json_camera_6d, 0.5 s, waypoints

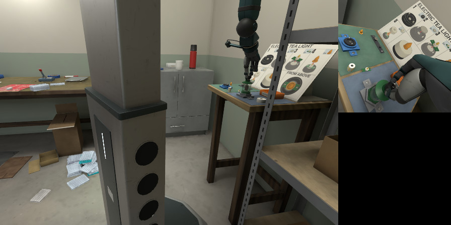R 395 -181 846, -2 93 36, 81 -20 56, 6, tips 15 31 124, 16 61 125, 7 44 71. Base. Camera 1034, 2 -93 -36
{"arm": {"position": [0.395, -0.181, 0.846], "rotation": [-0.591, -0.299, 0.749, 0.807, -0.197, 0.557], "gripper": 0.006, "thumb": [0.015, 0.031, 0.124], "index": [0.016, 0.061, 0.125], "middle": [0.007, 0.044, 0.071]}, "base": [0.000, 0.000, 0.000]}

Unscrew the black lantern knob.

{"arm": {"position": [0.395, -0.187, 0.843], "rotation": [-0.590, -0.298, 0.750, 0.807, -0.197, 0.557], "gripper": 0.000, "thumb": [0.016, 0.043, 0.121], "index": [0.018, 0.051, 0.122], "middle": [0.007, 0.044, 0.066]}, "base": [0.000, 0.000, 0.000]}
